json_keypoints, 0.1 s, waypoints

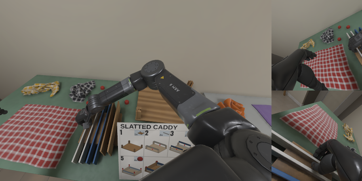R 448 114 52, 0 0 -100, 47 88 0, 14, tips 15 32 124, 21 62 125, 4 62 125, -12 62 122, -28 65 109. L 401 339 313, 0 0 -100, -98 17 0, 96, tips 15 12 123, 21 -106 124, 4 -106 125, -13 -107 122, -28 -104 102. Base. Head -25 45. Camera 66 -31 629, 64 -30 -71, -42 -91 0
{"right": {"points": [447.6, 113.4, 172.4, 439.7, 98.7, 52.3, 455.7, 129.1, 52.5], "thumb": [14.9, 32.3, 124.4], "index": [21.0, 61.6, 125.3], "middle": [4.1, 61.8, 125.5], "ring": [-12.4, 62.5, 121.7], "little": [-27.8, 64.7, 109.2]}, "left": {"points": [400.3, 338.9, 433.0, 343.7, 349.1, 312.8, 457.9, 328.9, 313.2], "thumb": [15.1, 12.0, 123.1], "index": [21.1, -105.7, 124.2], "middle": [4.0, -106.2, 125.3], "ring": [-12.5, -106.9, 121.6], "little": [-28.1, -104.4, 102.2]}, "base": [0.0, 0.0, 0.000], "head": [-0.438, 0.784]}

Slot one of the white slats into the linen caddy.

{"right": {"points": [447.5, 114.0, 173.5, 442.3, 104.1, 53.5, 453.0, 123.8, 53.5], "thumb": [15.0, 38.8, 124.5], "index": [21.0, 55.0, 125.4], "middle": [4.1, 54.0, 125.6], "ring": [-12.4, 55.7, 121.8], "little": [-28.0, 57.8, 109.2]}, "left": {"points": [400.1, 339.3, 433.0, 343.8, 349.2, 312.6, 458.1, 329.6, 313.4]}, "base": [0.0, 0.1, 0.000], "head": [-0.439, 0.794]}
